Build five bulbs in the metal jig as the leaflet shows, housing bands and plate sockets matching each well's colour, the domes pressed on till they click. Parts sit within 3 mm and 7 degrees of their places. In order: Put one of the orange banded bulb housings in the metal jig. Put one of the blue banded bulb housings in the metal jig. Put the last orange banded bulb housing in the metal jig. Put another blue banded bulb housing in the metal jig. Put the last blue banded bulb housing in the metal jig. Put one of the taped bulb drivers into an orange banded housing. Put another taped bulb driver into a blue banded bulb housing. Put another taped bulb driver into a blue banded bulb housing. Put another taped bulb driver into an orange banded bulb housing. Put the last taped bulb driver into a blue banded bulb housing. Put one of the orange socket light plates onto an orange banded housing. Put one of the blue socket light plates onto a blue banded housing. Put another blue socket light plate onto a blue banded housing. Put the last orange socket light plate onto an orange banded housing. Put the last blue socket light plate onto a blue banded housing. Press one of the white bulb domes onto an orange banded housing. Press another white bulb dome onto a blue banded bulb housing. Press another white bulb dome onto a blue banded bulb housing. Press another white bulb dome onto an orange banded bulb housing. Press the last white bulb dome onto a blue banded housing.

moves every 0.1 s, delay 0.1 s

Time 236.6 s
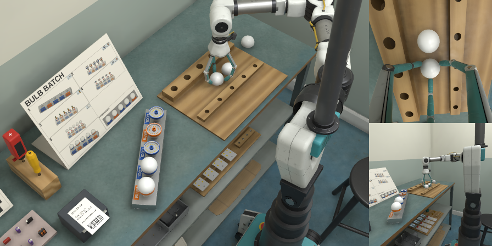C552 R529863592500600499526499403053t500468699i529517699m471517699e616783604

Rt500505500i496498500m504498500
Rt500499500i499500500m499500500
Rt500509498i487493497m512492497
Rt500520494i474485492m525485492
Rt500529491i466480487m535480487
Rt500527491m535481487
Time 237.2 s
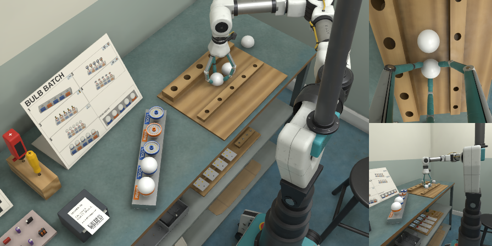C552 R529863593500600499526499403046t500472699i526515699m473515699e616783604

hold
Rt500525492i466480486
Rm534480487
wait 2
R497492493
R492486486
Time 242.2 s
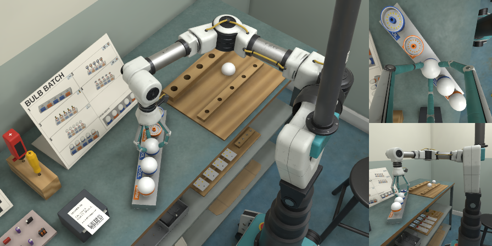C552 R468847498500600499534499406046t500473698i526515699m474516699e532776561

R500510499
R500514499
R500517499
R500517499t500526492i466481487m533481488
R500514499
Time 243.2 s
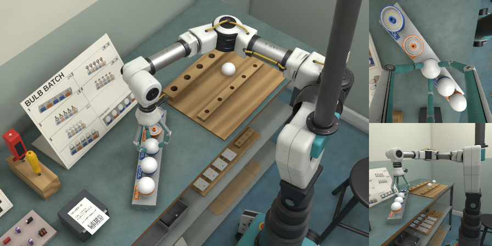C552 R468847498500600500534499406045t500473698i526515698m474515698e532776560

hold
R501495499
hold
hold
hold
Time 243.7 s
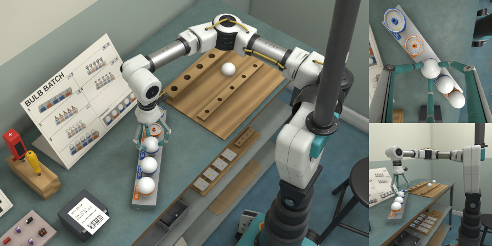C552 R468845498500600500534500406045t500473698i526515698m474515698e532775561

hold
R501502499
R501506499
R501508499
R500507499
R500504498
Rt500525493i467480488
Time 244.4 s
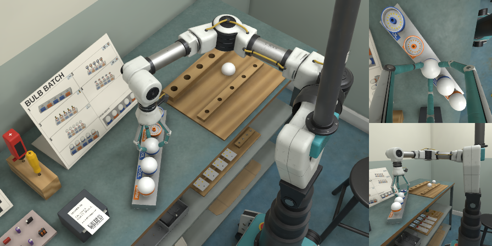C552 R468847498500600500534500406045t500473698i526515698m474515698e532776561

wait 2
Rt500513497i483490495m518490495
Rt500501500i499500500m500500501
Rt500499500i500501500m499500500
Rt500499500i501501500m499501500
Rt500499500i501501500m499501500
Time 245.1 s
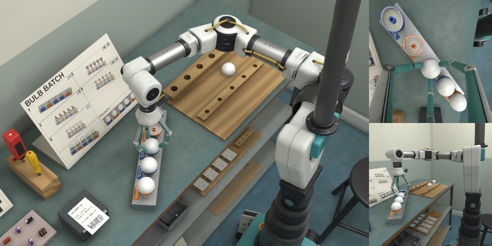C552 R468848498500600500534500406050t500470698i528516699m472516699e532776561

Rt500498500i502501500m498501500
Rt500490500i508504500m492504500
Rt500486501i508505500m492505500
Rt500490501m494503500
Rt500497501i503501501
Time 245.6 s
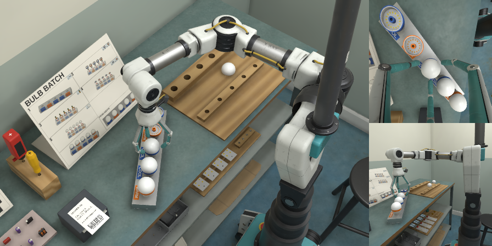C552 R468848498500600500534500406072t500457699i536521699m464521699e532777561

R500494499i501500501
R500483499
R504473505
R511468514
R521474528
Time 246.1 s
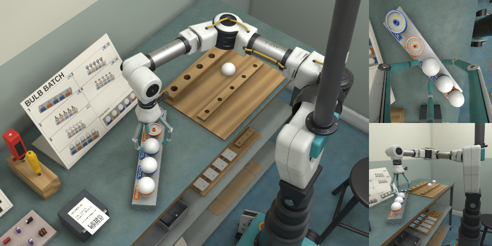C552 R469841500500600500534500406073t500457699i537521700m463521699e533773562

R529487541
R535498550
R538503553500499499500
R538505553m500501501
R538505553
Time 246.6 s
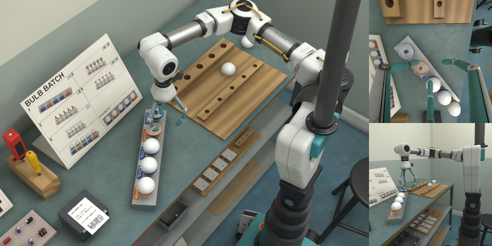C552 R483839521500600499535500406073t500457699i537521700m463521699e549773580

R538506553
R538506553500499500500
R538506553e554504530
R538505553
R538505553501499499500
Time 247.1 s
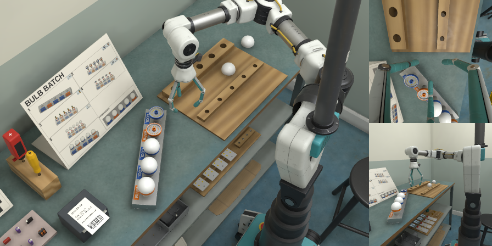C552 R499842544499600499536499407073t500457699i537521700m463522700e572775595

R539505553
R538506553
R538505553
R538505553
R538505553
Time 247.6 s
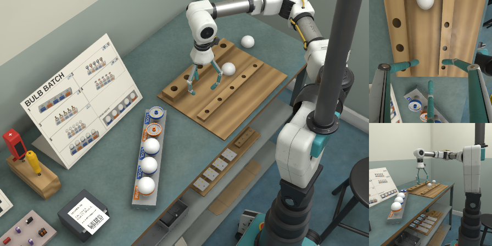C552 R515844568500600500536500407073t500457699i537521700m463522700e597778603

R538506553500499500500e554502504
R538506553
R538505553
R538505553501499499500
R536506551
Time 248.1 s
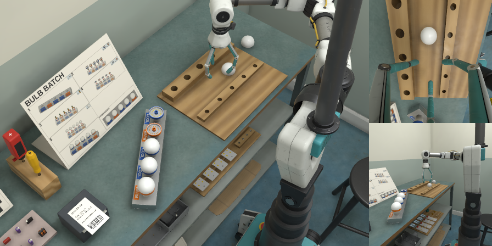C552 R531847592500600499538499407073t500457699i537521700m463522700e619779604

R533506546
R526508535
R516510521
R507510509
R502507502
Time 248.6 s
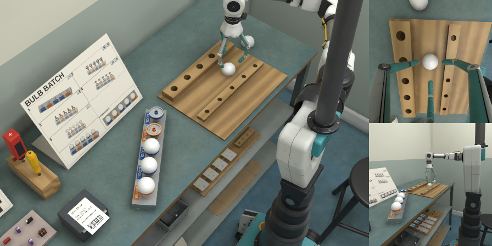C552 R541851606501600499538499408073t500457699i537521700m463522700e629781603

hold
hold
hold
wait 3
R501506499
R501514499
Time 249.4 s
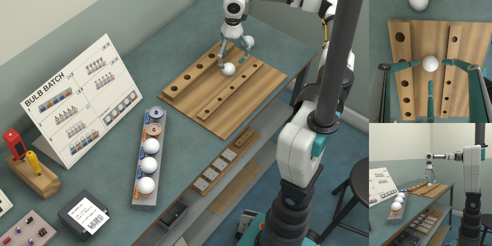C552 R541853607501600500538500407073t500457699i537521700m463522700e630781603

R502521499
R501523499
R501519499
R500515498
R500508498
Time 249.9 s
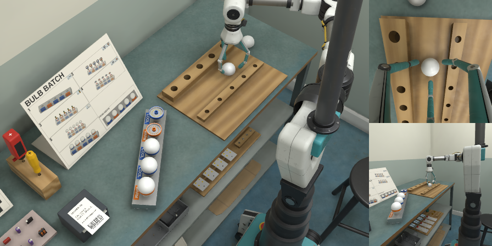C552 R541861607501600500538499407073t500457699i537521700m463522700e630784603

hold
hold
hold
Rt500503500i497499500m502498500
Rt500505500i495498500m504497500
Rt500505500i495498500m505497500
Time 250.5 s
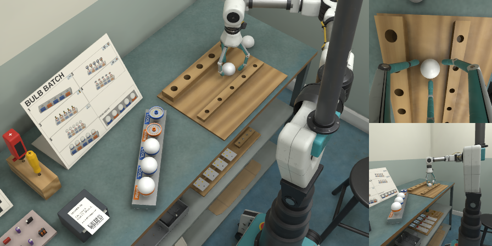C552 R541863607501600500538500407070t500459699i536521700m464521700e630784603

Rt500505500i496497500m505497500
Rt500505500i496497500m505497500
Rt500505500i496497500m505497500
Rt500505500i495497500m505497500
Rt500505500i495497500m505497500
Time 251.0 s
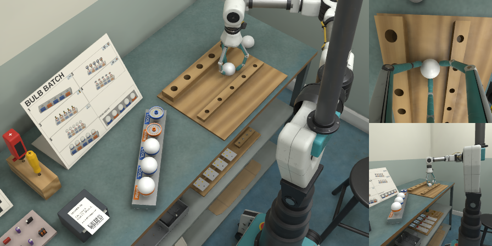C552 R541863607501600500538500407053t500467699i529516700m472516700e630784603

Rt500499500i495497500m501500500
Rt500505499i493496498m508495498
Rt500517496i480489494m521487493
Rt500528492i469482488m534481487
Rt500529490i466481486m536479485
Rt500527491i466480486
Rt500526492m535477486
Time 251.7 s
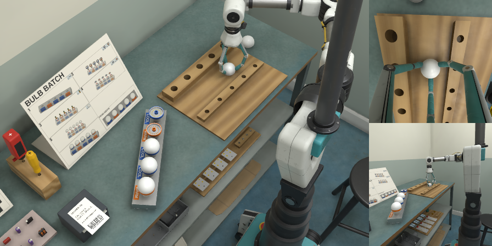C552 R541863607501600500538500407046t500471698i525515699m474516699e630784603

hold
hold
R498489496
R494480491
R482476478e485492503
R472479464e473492504
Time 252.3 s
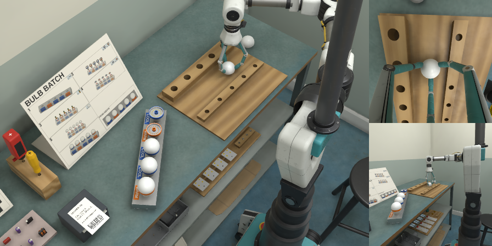C552 R539858604500600500538500407046t500471698i525515699m474516699e628783603

R462484453e462494505
R459486449500501500500
R459488448
R458488448
R458488447t500525493m534476485
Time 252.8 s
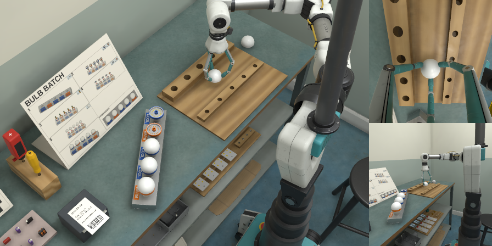C552 R523853584501600500537500407046t500471698i525515699m474516699e608781604

R458488447e447495495
R458488447499501500500
R458488447
R458488447500501501500
R458488447500501501500
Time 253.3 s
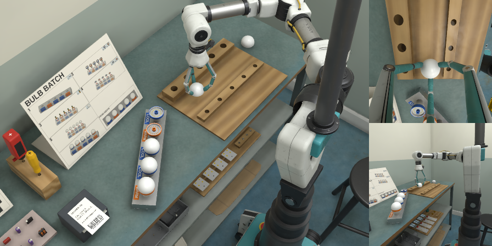C552 R504848561501600500536499407046t500471698i524515699m474516699e584778600

R459488447
R459488448
R459488448
R458488448500501501500e448492469
R458488447e450491466
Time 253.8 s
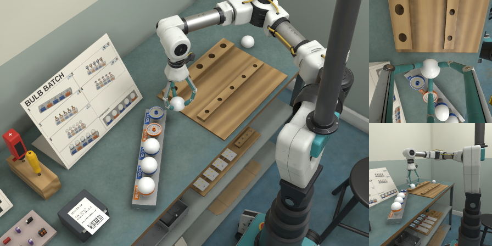C552 R487843539501600500535499406046t500471698i524515699m474516699e560776589

R459489448
R462490452
R468493458500501500500
R477499470
R487504482
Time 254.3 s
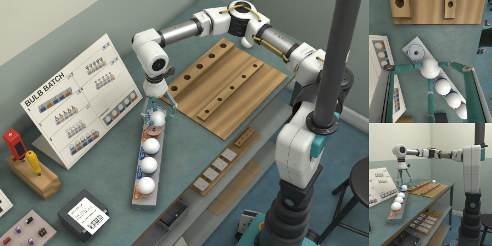C552 R471840520501600500534499406046t500471698i524515699m474516699e542773573

R495506492500500501500
R499504497
hold
hold
hold
hold
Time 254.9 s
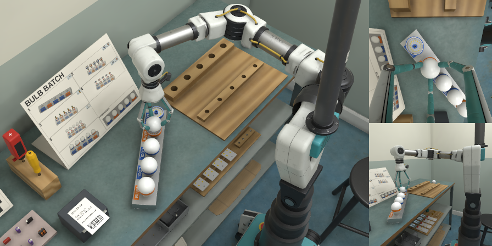C552 R470842518500600500534499406046t500471698i524515699m474516699e541774572

hold
R499504498
R498509498
R498512498
R499511498
R500509498
R501507498
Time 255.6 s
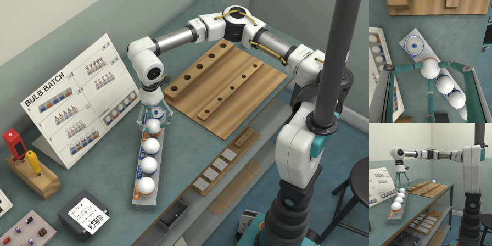C552 R469846518500600500534499406046t500471698i524515699m474516699e540776572

hold
hold
R500501499
hold
hold
R500505498
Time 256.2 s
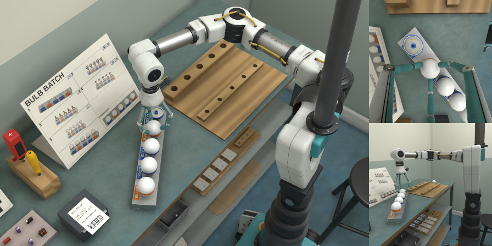C552 R469847518500600499534499406046t500471698i524515699m474515699e540777572

R500510498
R500514499
R500517499
Rt500528492m535480487
R500514499
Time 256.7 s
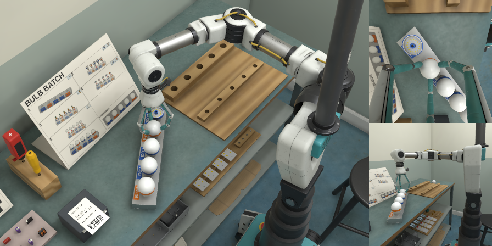C552 R469848518499600499534500406047t500469698i525514698m474515699e540778572

R500507499
R500499499
R500494499
R500490499
R501489498
